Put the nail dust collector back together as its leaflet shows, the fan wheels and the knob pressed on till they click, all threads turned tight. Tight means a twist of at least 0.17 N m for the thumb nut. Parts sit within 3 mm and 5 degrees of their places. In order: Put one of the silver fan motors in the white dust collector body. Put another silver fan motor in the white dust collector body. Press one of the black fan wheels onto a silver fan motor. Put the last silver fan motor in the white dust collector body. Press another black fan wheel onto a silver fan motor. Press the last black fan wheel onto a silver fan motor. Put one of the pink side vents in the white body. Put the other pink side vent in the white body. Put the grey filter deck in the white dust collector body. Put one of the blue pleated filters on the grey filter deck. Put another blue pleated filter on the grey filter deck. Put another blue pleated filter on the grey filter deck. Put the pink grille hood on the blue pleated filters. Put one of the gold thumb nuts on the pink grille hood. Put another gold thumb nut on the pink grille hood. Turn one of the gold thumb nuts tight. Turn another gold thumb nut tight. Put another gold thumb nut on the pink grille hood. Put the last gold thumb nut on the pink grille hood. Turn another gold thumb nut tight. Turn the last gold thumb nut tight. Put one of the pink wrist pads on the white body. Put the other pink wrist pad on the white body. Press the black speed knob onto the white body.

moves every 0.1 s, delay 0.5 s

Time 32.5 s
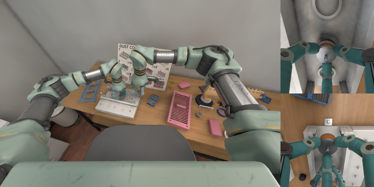C553 R501615344500600500430500428027t500479646i519511646m481511646e569550325 L467637352500600500473500596026t500519644i519489645m482489645e409576311 E500552

L500514498
L500514498
L500514498
hold
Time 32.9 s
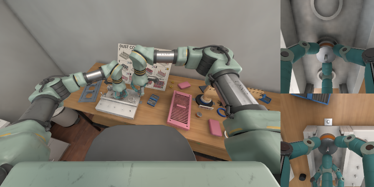C553 R501615344500600500430500428027t500479646i519511646m481511646e569550325 L467640352500600500472500596026t500519644i519489645m482489645e409578311 E500552

hold
hold
L500507498t500483491i476514486m523514486
L500501498t500501500i499501500m501500500
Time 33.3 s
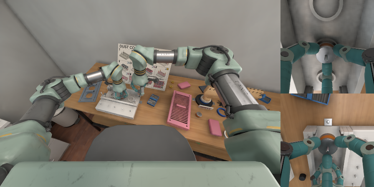C552 R501615344500600501430500428027t500479646i519511646m481511646e568550325 L467641353500600501472500596026t500519644i519489645m482489644e410578312 E500552

L500500498t500502500i500500501m499500500
Lt500502500i501499500m498499500
Lt500503500i502499500m498499500
Lt500502500
hold
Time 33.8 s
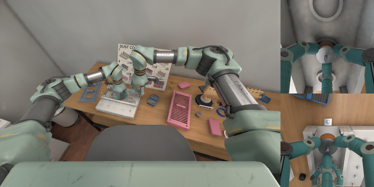C552 R501615344500600500430500428027t500479646i519511646m481511646e568550326 L467641353500600500472500596027t500519644i520489645m482489645e410578312 E500552

hold
L500490499501501500500t500503501i502499500m498499500
L500480498500502500500t500506502i504498501m495497501
L500466496500506500500t500507502i504498501
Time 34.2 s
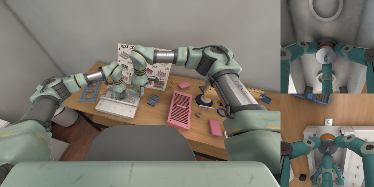C553 R501615344500600500430500428027t500479646i519511646m481511646e569550324 L467641352500600500473500596033t500523644i522487645m479487645e410578311 E500552

L499454491500510500500i503498501m496498501
L497447481500516500500t500503501
Ri485493493 L495444468500520500500
L492451453500522500500e475472492
